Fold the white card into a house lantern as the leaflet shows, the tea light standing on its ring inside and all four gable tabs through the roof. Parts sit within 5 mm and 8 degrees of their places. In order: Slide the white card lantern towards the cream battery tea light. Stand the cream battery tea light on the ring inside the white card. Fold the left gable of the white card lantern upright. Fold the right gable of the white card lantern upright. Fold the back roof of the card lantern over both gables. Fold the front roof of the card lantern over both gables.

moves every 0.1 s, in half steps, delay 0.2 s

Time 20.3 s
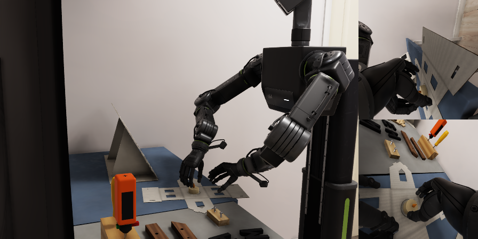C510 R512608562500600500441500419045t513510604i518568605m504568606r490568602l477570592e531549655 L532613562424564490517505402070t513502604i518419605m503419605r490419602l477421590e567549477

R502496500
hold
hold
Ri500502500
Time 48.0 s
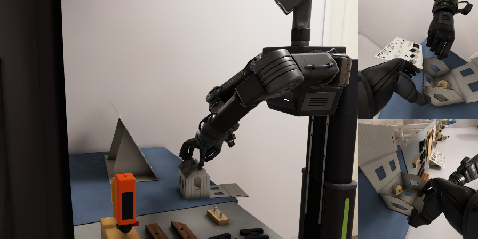C510 R519593577424564490513500401019t513514592i515556591m505537558r491534550l481534545e546546676 L511588551488597521547524415062t512498604i518424606m503423605r490423602l477423591e556507470

R643548479497498519500t501495505m500500502l500500501e575578471 L510498498
R639558478497498521500t499500500r500500502e578576466 L506502499500502498500
R631572478495498522500t499503496m500500501l500500501e581572462
R617590480496498524500t500502497l500500501e579566454 L502500501
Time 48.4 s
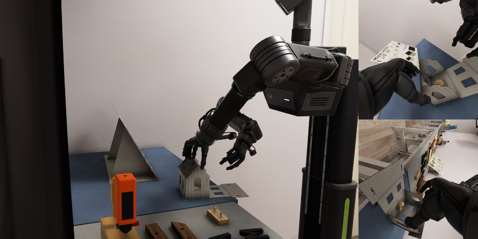C510 R544599574418555488514500401045t513499603i513576599m505537562r492534554l482533548e557557674 L513587550491598519539521411062t512498604i518424606m503423605r490423602l477423591e554500473

R590606482497498521500l500500501e564556451
R556616486498498515500l501500501e542544453
R527602491
R510566498
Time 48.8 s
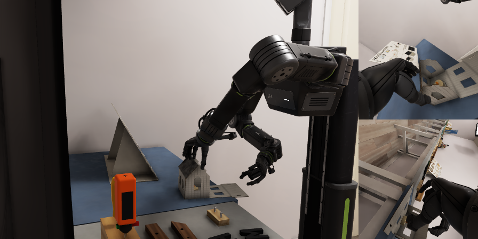C510 R561614571411544487515500401042t513502599i513576600m505537562r491534555l482533549e570568667 L513587550492598519539521410062t512498604i518424606m503423605r490423602l477423591e553499473

hold
hold
hold
hold
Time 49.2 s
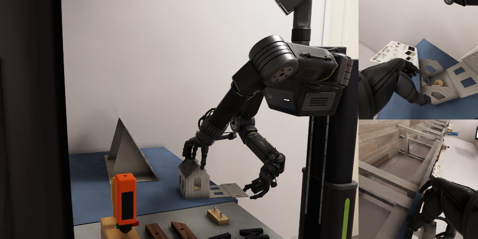C510 R563624570410542486515499401042t513502599i513576600m505537562r491534556l482533550e573572662 L513587550492598519539521410062t512498604i518424606m503423605r490423602l477423591e553499473

R500500500
hold
hold
L504498501
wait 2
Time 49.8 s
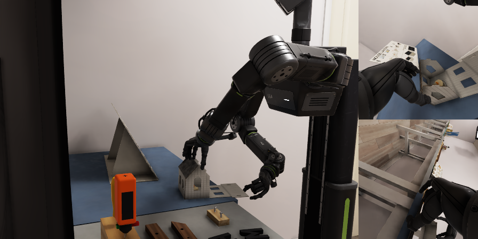C510 R562625570411543486515500401042t513502599i513576600m505537562r491534556l482533550e573572662 L513587550492598519539521410062t512498604i518424606m503423605r490423602l477423591e553499473

hold
hold
R484500500 L500504502
R465502498 L499510502
R450502498 L499514502
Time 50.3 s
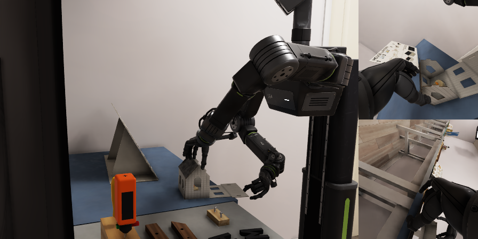C510 R562625570411543486515500401042t513502599i513576600m505537562r491534556l482533550e573572662 L514587550492598519539521410062t512498604i518424606m503423605r490423602l477423591e554499473

R446498499 L500514500
R461472499
R480442501 L502508500
R484412500501496496500e474472529
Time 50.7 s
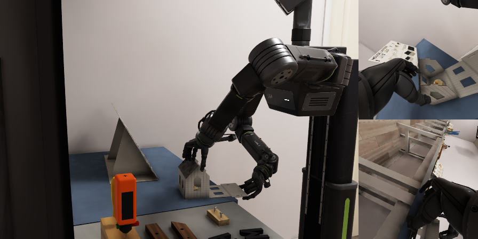C510 R555625570411543486515500401042t513502599i513576600m505537562r491534556l482533550e570571663 L513588550492598519539521410062t512498604i518423605m503423605r490423602l477423591e553501473

R477394497502496489500e462466530 Li501503500
R459384493504496483500e447460525 Li501504500
R440380490504498476500e432456519
R418388483505498472500 Li501505501
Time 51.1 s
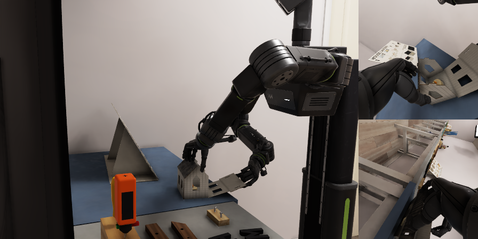C510 R552613570412545485517500401042t513502599i513576600m505537563r491534556l482533550e566567667 L513589550491598520539522411063t512498604i517421605m503423605r490423602l477423591e553502473

R400402479505498472500t499500499
R390424478505498472500
R390446478504498474500 Li501505501
R398468480503498479500 Li501506501
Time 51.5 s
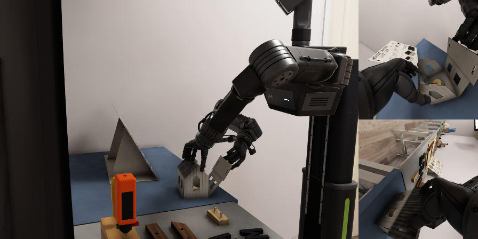C510 R538594568421559486518501402042t513502599i513576600m505537563r491534556l482533550e554560669 L513589550491598520539522411063t512498604i518421605m503423605r490423602l477423591e553502473

R413488482502500483500t500500501
R439500488
R463506493 Li500506500
R479508497 Li500507500
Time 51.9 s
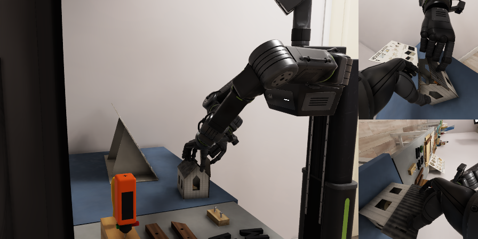C510 R522590564428568487518500402042t513502599i513576600m505537563r491534556l482533550e541552667 L513589550491598520539522411063t512498604i518422605m503423605r490423602l477423591e553502473

R485510498t499500500
R487510497e491494496
R489510497
R491508498
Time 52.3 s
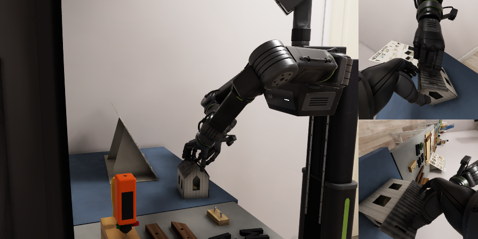C510 R517591564429569487518500402041t513502599i513576600m505537563r491534556l482533550e539551666 L513589550491598520539522411062t512498604i517422605m503423605r490423602l477423591e553502473

Li501507501
hold
Li501508501
hold
Rt499499500
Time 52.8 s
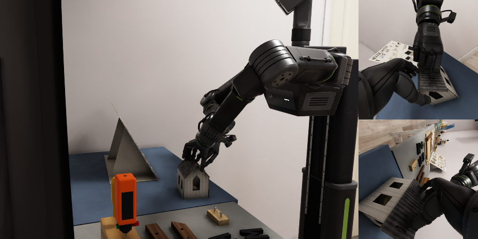C510 R516592564429569487518500402042t513502599i513576600m505537563r491534556l482533550e538550665 L513589550491598520539522411062t512498604i517423605m503423605r490423602l477423591e553502473

R504496501t500495504i500505505 L504496499t500506500i501502501m500494500r500495500l500494498
R515488502t500489505i500509505 L504480499t500509500i501498502m500491500r500491500l500493497
R541488515499500502500t501491504 L502464501498498500500i501496501l500493497
R577500537498500509500t501496502i500504501 L501448504498492500500i500494500l500496498
R609512558497500513500t500500501 L501442506500486500500i499495499
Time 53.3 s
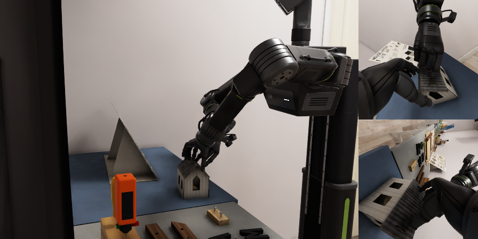C510 R517592564429569487518500402053t512495604i513584604m505537563r491534556l482533550e538550665 L513587550491598520539521411073t512505605i518421607m503417605r490417602l477418589e553501473

R626518570498500517500 L502440508500484500500
R610516562498500515500 L502440508500484500500
R572510540 L500440508500484500500i500498499
L498450507500486500500
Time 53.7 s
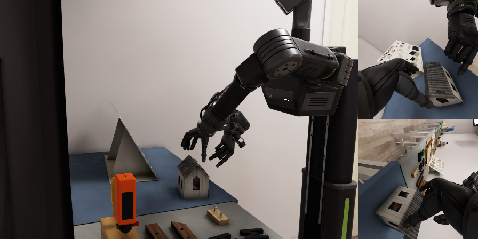C510 R533593572425564486518500402055t513493604i513586605m505537563r491534556l482533550e549553672 L513578551490598519546521414079t512507604i518416606m503415605r490414602l477415587e556496472

hold
L500486500
L502496500500498500500
hold
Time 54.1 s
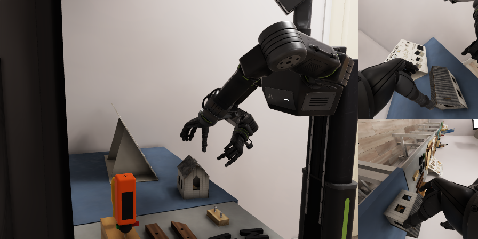C510 R539594576423562486518500402055t513493604i513586605m505537563r491534556l482533550e556553677 L512571552489598518551521417080t512507604i518415605m503415605r490414602l477415587e557491470

hold
hold
hold
hold
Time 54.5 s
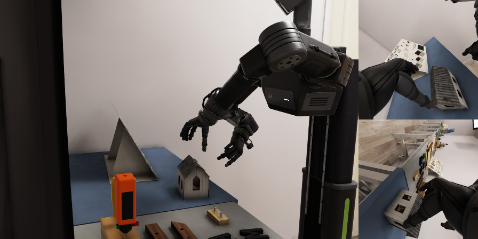C510 R539594576423562486518500402055t513493604i513586605m505537563r491534556l482533550e556553677 L512571552489598518552521417080t512507604i518414605m503415605r490414602l477415587e558491470

hold
hold
hold
hold
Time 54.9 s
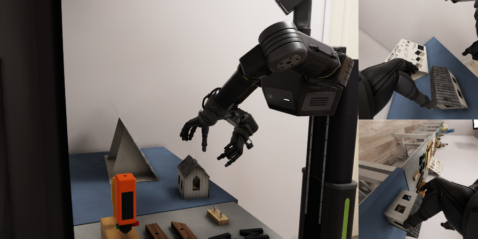C510 R539594576423562486518500402055t513493604i513586605m505537563r491534556l482533550e556553677 L512571552489598518552521417080t512507604i518414605m503415605r490414602l477415587e558491470

hold
hold
hold
hold
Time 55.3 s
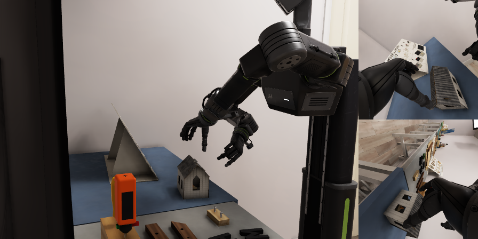C510 R539594576423562486518500402055t513493604i513586605m505537563r491534556l482533550e556553677 L512571552489598518552521417080t512507604i518414605m503415605r490414602l477415587e558491470

done
